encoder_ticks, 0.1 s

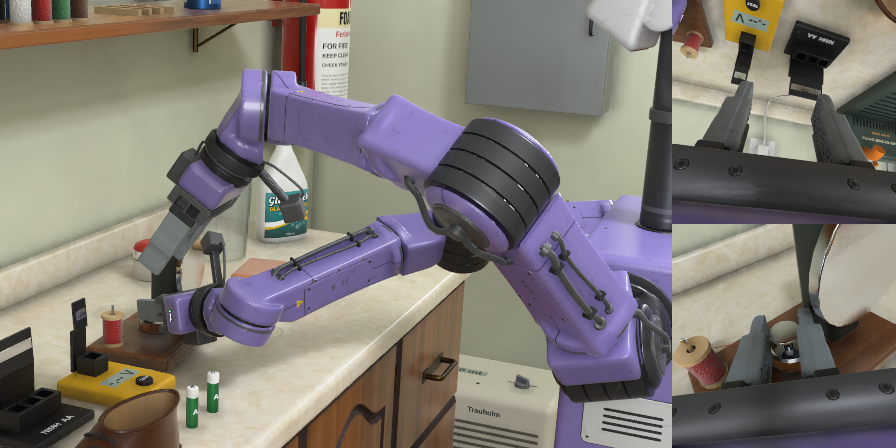R joints 95 -23 63 39 8 95 73, 708 67 55, 88 -41 -24, -42 -91 0, 27. L joints 164 46 34 104 -49 -77 68, 560 291 211, 55 7 -83, -13 99 0, 55. Torso joints 633. Camera -72 1346 561, 36 -90 -25, -92 -38 4
3124,1792,2768,2497,2142,3132,2884,27,3909,2568,2439,3226,1492,1177,2822,55,633

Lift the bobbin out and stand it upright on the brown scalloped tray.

3131,1789,2757,2501,2131,3140,2889,23,3910,2568,2439,3226,1492,1177,2822,55,633
